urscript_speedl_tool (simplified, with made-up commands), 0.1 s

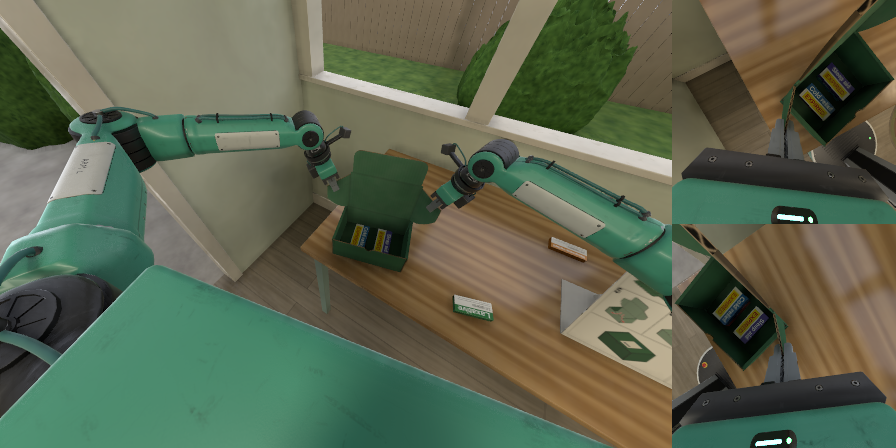R 280 486 437, -21 95 24, 81 3 59, 2. L -5 488 527, 32 95 8, 32 -3 -95, 2. Base. Camera 686, 0 79 61, 100 0 0

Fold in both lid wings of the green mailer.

right: speedl(in_tool([-0.003, -0.075, -0.001, -0.49, 0.01, 1.09]), a=5)
right: rq_move(254)
left: speedl(in_tool([0.003, 0.066, 0.011, 0.41, -0.02, -1.12]), a=5)
left: rq_move(255)
set_base([0.000, 0.000, 0.00])
